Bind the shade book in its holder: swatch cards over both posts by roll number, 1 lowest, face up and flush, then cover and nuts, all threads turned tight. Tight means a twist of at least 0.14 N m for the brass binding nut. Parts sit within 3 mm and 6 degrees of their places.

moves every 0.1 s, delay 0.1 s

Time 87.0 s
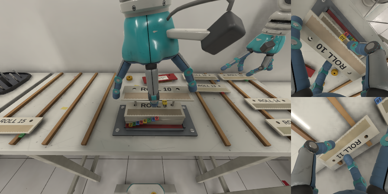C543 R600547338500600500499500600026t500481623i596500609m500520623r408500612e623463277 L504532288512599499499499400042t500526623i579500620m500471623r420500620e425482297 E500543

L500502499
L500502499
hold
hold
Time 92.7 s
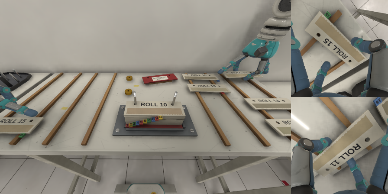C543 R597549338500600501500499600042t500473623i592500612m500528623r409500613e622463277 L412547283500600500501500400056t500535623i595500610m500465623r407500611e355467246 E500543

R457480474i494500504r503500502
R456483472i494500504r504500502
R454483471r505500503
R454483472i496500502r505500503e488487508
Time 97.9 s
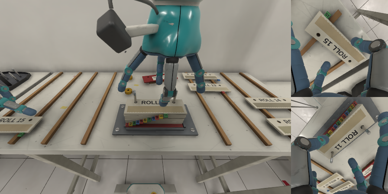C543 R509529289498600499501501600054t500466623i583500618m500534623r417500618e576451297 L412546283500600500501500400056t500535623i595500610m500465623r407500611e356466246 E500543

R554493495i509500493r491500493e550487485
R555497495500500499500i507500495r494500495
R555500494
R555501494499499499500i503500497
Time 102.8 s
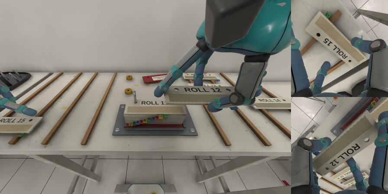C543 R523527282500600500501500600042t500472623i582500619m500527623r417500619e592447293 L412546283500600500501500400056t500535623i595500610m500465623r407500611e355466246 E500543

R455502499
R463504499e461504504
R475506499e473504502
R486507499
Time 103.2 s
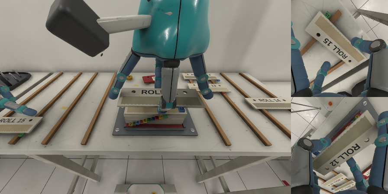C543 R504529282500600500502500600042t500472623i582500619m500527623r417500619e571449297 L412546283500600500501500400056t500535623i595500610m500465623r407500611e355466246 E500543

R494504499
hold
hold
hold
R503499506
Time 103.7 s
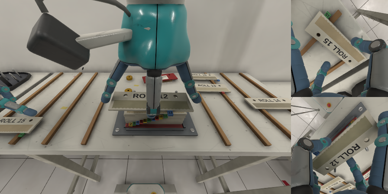C543 R502531282500600500502500600042t500472623i582500619m500527623r417500619e567451297 L412546283500600500501500400056t500535623i595500610m500465623r407500611e355466246 E500543

R506500513499500499500
R507501516
R506501515499500499500
R504502510
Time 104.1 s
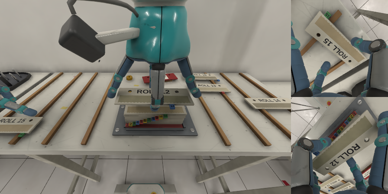C543 R504531286501600499502501600042t500472623i582500619m500527623r417500619e570452297 L412546283500600500501500400056t500535623i595500610m500465623r407500611e355466246 E500543

R503503505
R501503502
R500502500
R500502499
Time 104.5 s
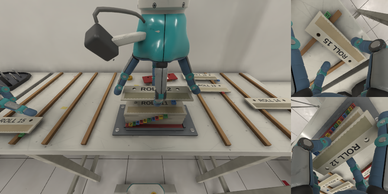C543 R505533289501600498502501600042t500472623i582500619m500527623r417500619e571453297 L412546283500600500501500400056t500535623i595500610m500465623r407500611e355466246 E500543

R500502499
hold
hold
R500499500
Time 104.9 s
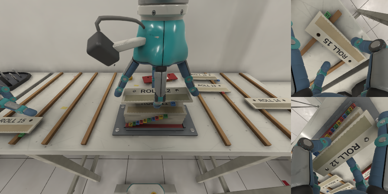C543 R505534289501600499502501600042t500472623i582500619m500527623r417500619e571454298 L412546283500600500501500400056t500535623i595500610m500465623r407500611e355466246 E500543

hold
hold
hold
R500499499499500500500
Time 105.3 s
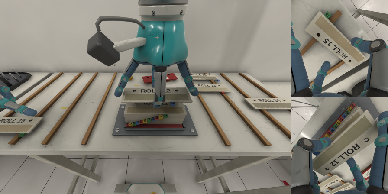C543 R505534290501600499502501600042t500472623i582500619m500527623r417500619e571454298 L412546283500600500501500400056t500535623i595500610m500465623r407500611e355466246 E500543

hold
hold
hold
R500499500
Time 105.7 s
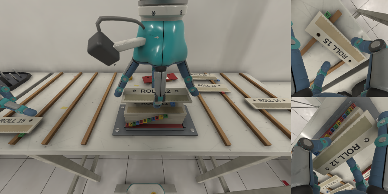C543 R505534290501600498502502600042t500472623i582500619m500527623r417500619e571454298 L412546283500600500501500400056t500535623i595500610m500465623r407500611e355466246 E500543

R500500500
hold
hold
hold
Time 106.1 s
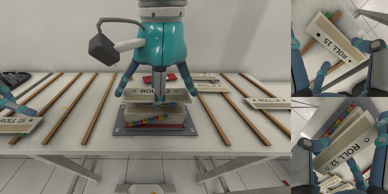C543 R505534290501600498502502600042t500472623i582500619m500527623r417500619e571454298 L412546283500600500501500400056t500535623i595500610m500465623r407500611e355466246 E500543

hold
R500508498501499500500
R500516498
R500518499
R500515500
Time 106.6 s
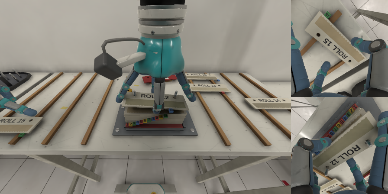C543 R505539289502600498501502600042t500472623i582500619m500527623r417500619e570457298 L412546283500600500501500400056t500535623i595500610m500465623r407500611e355466246 E500543

R500509499
Rt500505499m500494499r497500498
Rt500502500m500498500r499500499
R500497499t500499500m500501500r499500500
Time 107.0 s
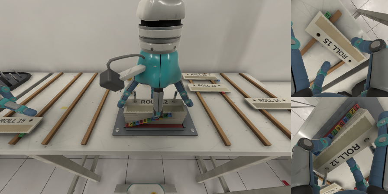C543 R505543289502600498501502600042t500472623i582500619m500528623r417500619e570460298 L412546283500600500501500400056t500535623i595500610m500465623r407500611e355466246 E500543

R500491499t500498500m500502500
R500482500t500496500m500503500r499500499
R503470501t500496500m500504500
R508464504t500495500i507500495m500505500r493500495
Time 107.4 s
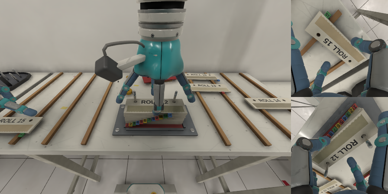C543 R505538290501600498501502600048t500469623i582500619m500530623r417500619e570457298 L412546283500600500501500400056t500535623i595500610m500465623r407500611e355466246 E500543

R521471513501501500500i509500494r490500493
R535483521i511500492r490500493
R543492525i508500493r493500494
R544498526i506500495r495500496e542496489
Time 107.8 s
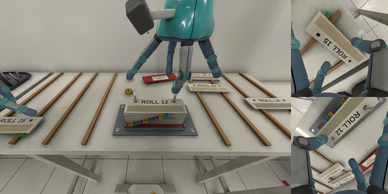C543 R516527296501600499502500600056t500465623i591500613m500535623r408500612e581450296 L412546283500600500501500400056t500535623i595500610m500465623r407500611e355466246 E500543

R543504526500500500500e537500489
R542510525e535507489
R541516524r498500498e529510490
R539521524e526511490
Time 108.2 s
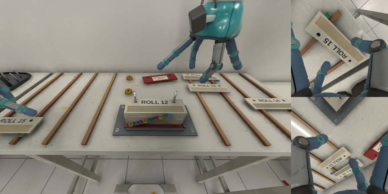C543 R535531308501600499502501600056t500465623i596500609m500535623r405500610e598451291 L411546283500600500501500400056t500535623i595500610m500465623r407500611e355466246 E500543

R537523523501500501500
R535524521r497500498
R531522518
R525517514500501500500r498500498
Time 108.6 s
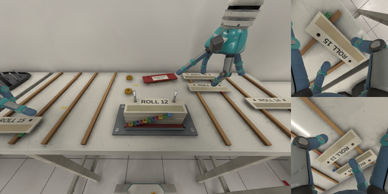C543 R551541318500600500502500600056t500465623i596500609m500535623r405500610e608456287 L412546283500600500501500400056t500535623i595500610m500465623r407500611e355466246 E500543

R518512510
R512508507
R505503503
hold
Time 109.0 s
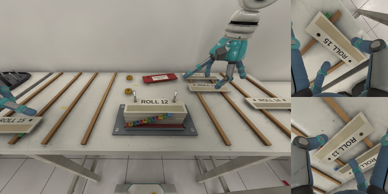C543 R559546322500600500503500600056t500465623i596500609m500535623r404500608e612460285 L412546283500600500501500400056t500535623i595500610m500465623r407500611e355466246 E500543

R500498499
hold
R500499500
R500503500501501500500
R500508500
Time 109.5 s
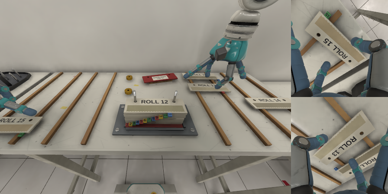C543 R559546322500600500503500600056t500465623i596500609m500535623r404500608e612460285 L412546283500600500501500400056t500535623i595500610m500465623r407500611e355466246 E500543

R501513500
R501515501500501500500
R500512500
R499508499t500505500m500495500
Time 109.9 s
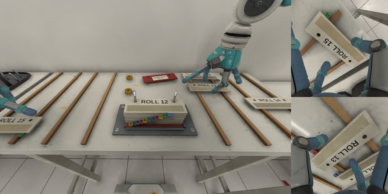C543 R559552323500600500505500600056t500465623i596500609m500535623r404500608e611464286 L412546283500600500501500400056t500535623i595500610m500465623r407500611e355466246 E500543

R500504499
Rt500506500m500495500
R500499499t500506500m500495500
R500497499t500505500m500495500
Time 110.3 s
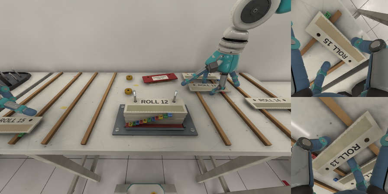C543 R559554322500600500505500600047t500470623i596500609m500530623r404500608e610465286 L412546283500600500501500400056t500535623i595500610m500465623r407500611e355466246 E500543

R500490499t500503499m500496499r501500501
R498481498t500505498i498500502m500490497r504500504
R490472492i495500504r505500504
R480467485t500507498i493500505m500490497r505500504e496479501
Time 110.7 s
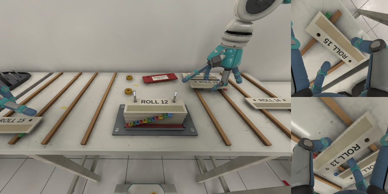C543 R558549322500600500505500600042t500473623i595500610m500528623r406500610e611463286 L412546283500600500501500400056t500535623i595500610m500465623r407500611e355466246 E500543

R472465479i495500504r505500504e492478503
R467466475i495500504r505500504e487479505
R465469474i494500504r506500504
R464471473
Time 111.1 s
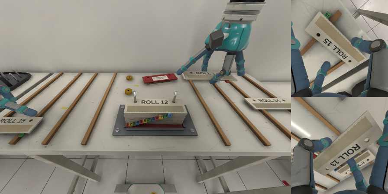C543 R547537314500600501505499600041t500473623i589500614m500528623r411500614e608454287 L412547283500600500501500400056t500535623i595500610m500465623r407500611e355466246 E500543

R462478471500499500500
R459486469i496500502r504500502
R457493468
R457497468499499500500i496500502r504500502
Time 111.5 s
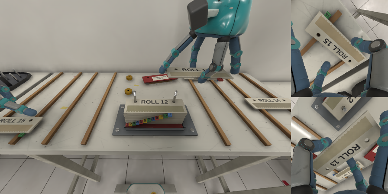C543 R528527300500600501504499600041t500473623i582500618m500528623r417500618e597449291 L412546283500600500501500400056t500535623i595500610m500465623r407500611e355466246 E500543

R458499469e457499511
R459500470e455498508
R463501473e460502506
R470503478500499501500e468506504
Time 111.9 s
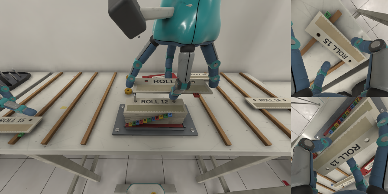C543 R510527287501600500503500600041t500473623i580500620m500528623r420500619e579448296 L412546283500600500501500400056t500535623i595500610m500465623r407500611e356466246 E500543

R481506485e477506502
R489507491
R495504496
hold
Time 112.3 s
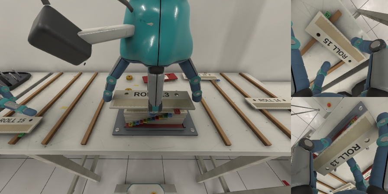C543 R502530282500600500502500600041t500473623i580500620m500528623r420500619e568451297 L412546283500600500501500400056t500535623i595500610m500465623r407500611e355466246 E500543

hold
hold
R503499506
R505500512500500499500
R506501515499500499500
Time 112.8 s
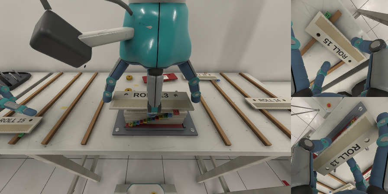C543 R502530283500600500502500600041t500473623i580500620m500528623r420500619e568451297 L412546283500600500501500400056t500535623i595500610m500465623r407500611e356466246 E500543

R506501515499500499500
R505502511
R503503505
R501503501
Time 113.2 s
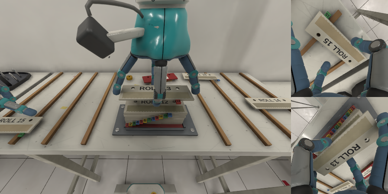C543 R505532289501600499502501600041t500473623i580500620m500528623r420500619e571452297 L412546283500600500501500400056t500535623i595500610m500465623r407500611e355466246 E500543

R500502500
R500502499
R500502499
R500501499
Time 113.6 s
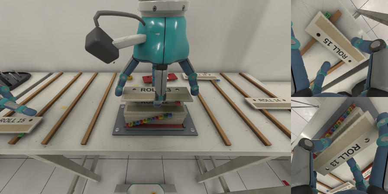C543 R505533289501600499502501600041t500473623i580500620m500528623r420500619e571453297 L412546283500600500501500400056t500535623i595500610m500465623r407500611e355466246 E500543

hold
hold
R500499500
hold
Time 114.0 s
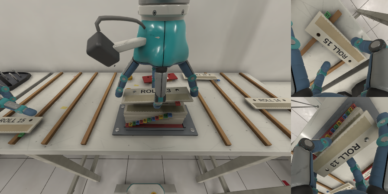C543 R505534289501600499502501600041t500473623i580500620m500528623r420500619e571454298 L412546283500600500501500400056t500535623i595500610m500465623r407500611e355466246 E500543

hold
hold
hold
R500499500
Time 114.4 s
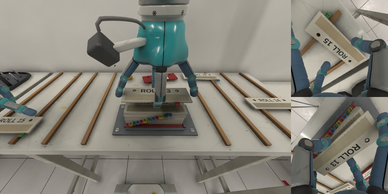C543 R505534289501600499502501600041t500473623i580500620m500528623r420500619e571454298 L412546283500600500501500400056t500535623i595500610m500465623r407500611e355466246 E500543

R500500500
R500500499500499500500
hold
hold
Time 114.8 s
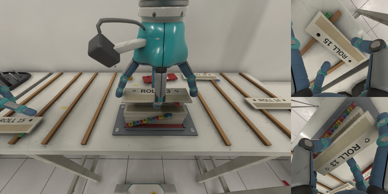C543 R505534289501600499501501600041t500473623i580500620m500528623r420500619e571454298 L412546283500600500501500400056t500535623i595500610m500465623r407500611e355466246 E500543

hold
R500507499
R500514499501501500500
R500516499
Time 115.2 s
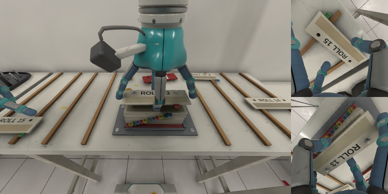C543 R505536289501600499501501600041t500473623i580500620m500528623r420500619e571455298 L412546283500600500501500400056t500535623i595500610m500465623r407500611e355466246 E500543

R500513499
R500508499
Rt500505499m500493498
Rt500502499m500498499
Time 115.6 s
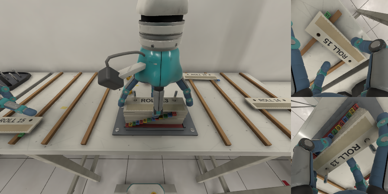C543 R505542289501600500502500600041t500473623i580500620m500528623r420500619e570459298 L412546283500600500501500400056t500535623i595500610m500465623r407500611e355466246 E500543

R500497499t500499500m500501500
R500490499t500498500m500502500
R501481500t500497500m500503500
R507470501t500496500m500504500
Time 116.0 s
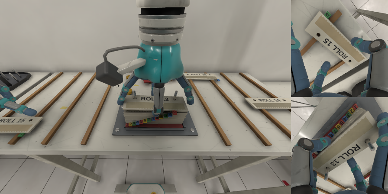C543 R505540289501600500502500600045t500471623i580500620m500530623r420500619e570458298 L412546283500600500501500400056t500535623i595500610m500465623r407500611e355466246 E500543

R516464502t500494500i508500495m500505500r492500495
R533473503i511500493r490500494
R547487505i511500493r490500493e548487490
R554496506i508500494r492500494e553492486
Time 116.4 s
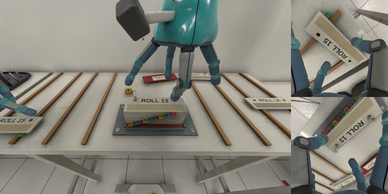C543 R516528291501600500502500600056t500465624i587500615m500535623r412500615e580450296 L412546283500600500501500400056t500535623i595500610m500465623r407500611e356466246 E500543

R555498507i506500495r493500495e553495482
R554499507500499500500i505500496e553496477
R554500507
R554504506r499500499
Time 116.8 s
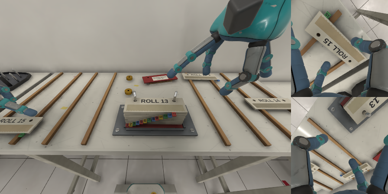C543 R536527293500600500501500600057t500465624i594500610m500535623r405500609e603447288 L412547283500600500501500400056t500535623i595500610m500465623r407500611e355466246 E500543

R553508506
R552513507500500500500
R551515506e532505470
R551517506e527504471
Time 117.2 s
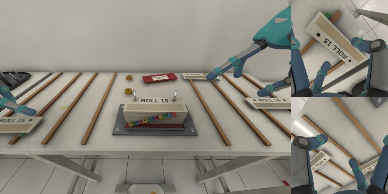C543 R562532297500600500501500600057t500465624i596500609m500535623r405500610e622449275 L412546283500600500501500400056t500535623i595500610m500465623r407500611e355466246 E500543

R550518507r498500498e524505472
R550519507e520506474
R549518506500500500500
R543515505
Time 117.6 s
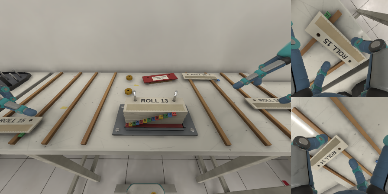C543 R585540300500600500501500600057t500465624i596500609m500535623r405500610e633451262 L412546283500600500501500400056t500535623i595500610m500465623r407500611e355466246 E500543

R536512504
R525509503
R517506502
R509502501
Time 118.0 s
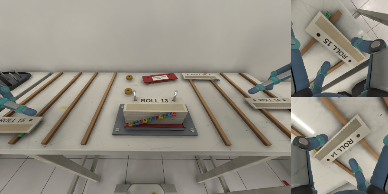C543 R599546301500600500501500600057t500465624i596500609m500535623r405500610e637453255 L412546283500600500501500400056t500535623i595500610m500465623r407500611e355466246 E500543

hold
hold
hold
R499503501
R499508501
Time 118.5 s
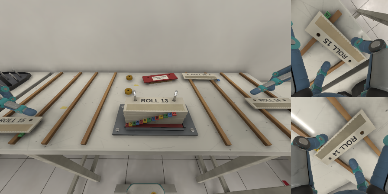C543 R600546301500600500501500600057t500465624i596500609m500535623r405500610e638453254 L412546283500600500501500400056t500535623i595500610m500465623r407500611e355466246 E500543

R499513501
R500514501500501501500
R500513500
R500508499t500505500m500495500
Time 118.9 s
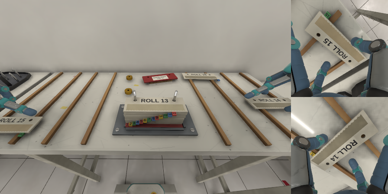C543 R600551302500600500501500600057t500465624i596500609m500535623r405500610e637456257 L412546283500600500501500400056t500535623i595500610m500465623r407500611e355466246 E500543

R500504498t500506500m500494500
Rt500506500m500494500
Rt500506500m500494500
R500497499t500503500m500497500
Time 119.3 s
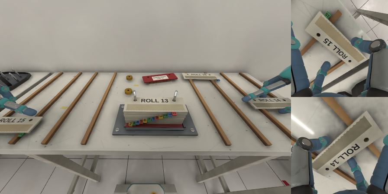C543 R600554302499600500502500600047t500470624i596500609m500530623r405500610e637457258 L412546283500600500501500400056t500535623i595500610m500465623r407500611e355466246 E500543

R499490499t500505498i499500501m500493498r499500499
R496482499t500506497i495500504m500490496r502500502
R484475496r504500504e498487500
R470471493t500507498i495500504m500490497r505500504
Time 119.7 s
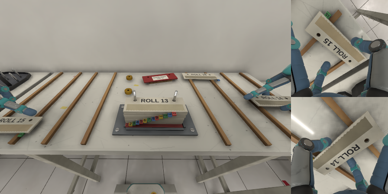C543 R599551302499600500502500600042t500473623i595500610m500528623r406500611e637455256 L412546283500600500501500400056t500535623i595500610m500465623r407500611e355466246 E500543

R458473491i495500504r505500504
R452477489i495500504r504500503
R450479489i494500504
R451479489i494500504
